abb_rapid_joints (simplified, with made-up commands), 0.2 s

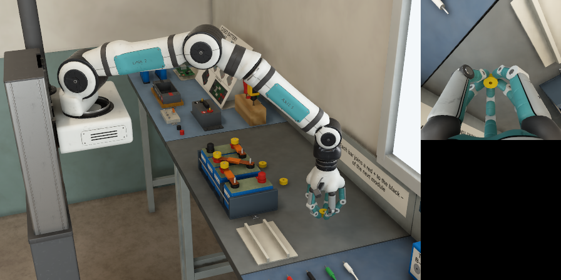R joints 27 70 61 0 49 -112, 665 -312 927, 1 0 -100, 9 100 0, 21, tips 0 -19 146, 18 -6 146, 10 15 146, -12 15 146, -18 -6 146. Torso joints 862. Base. Camera -42 -1555 1858, 26 86 -44, 95 -30 -3
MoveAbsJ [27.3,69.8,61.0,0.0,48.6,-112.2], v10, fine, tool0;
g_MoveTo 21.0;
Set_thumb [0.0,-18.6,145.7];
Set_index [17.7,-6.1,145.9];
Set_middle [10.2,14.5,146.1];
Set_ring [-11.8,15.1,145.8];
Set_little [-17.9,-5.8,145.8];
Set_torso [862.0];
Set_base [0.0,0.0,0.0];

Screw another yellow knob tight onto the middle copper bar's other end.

MoveAbsJ [26.4,60.9,71.5,-0.3,47.5,-120.2], v300, fine, tool0;
g_MoveTo 6.3;
Set_thumb [0.0,-7.1,139.5];
Set_index [1.6,0.6,136.8];
Set_middle [0.0,0.3,136.1];
Set_ring [-1.0,1.3,136.4];
Set_little [-1.0,-1.7,135.8];
